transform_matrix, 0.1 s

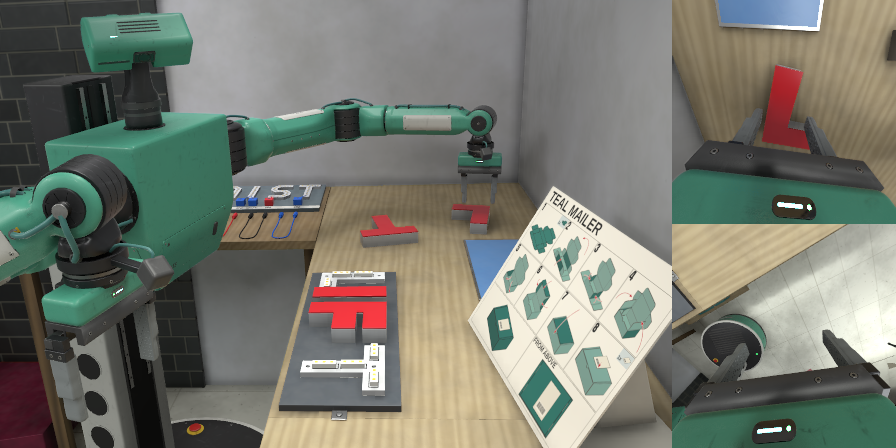R 405 -562 222, 0 0 -100, 0 -100 0, 110. L 618 620 79, 0 0 -100, -99 -13 0, 63. Base. Camera 862 -1034 606, -35 87 -34, 93 35 -4
right matrix: 1.000 0.000 -0.002 0.405 0.000 -1.000 0.000 -0.562 -0.002 0.000 -1.000 0.222; gripper: 0.110
left matrix: 0.132 -0.991 -0.002 0.618 -0.991 -0.132 -0.004 0.620 0.004 0.003 -1.000 0.079; gripper: 0.063
base: 0.000 0.000 0.000

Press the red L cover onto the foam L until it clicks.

right matrix: 1.000 0.000 -0.001 0.405 0.000 -1.000 0.000 -0.562 -0.001 0.000 -1.000 0.223
left matrix: 0.091 -0.996 -0.003 0.625 -0.996 -0.091 0.004 0.636 -0.004 0.002 -1.000 0.067
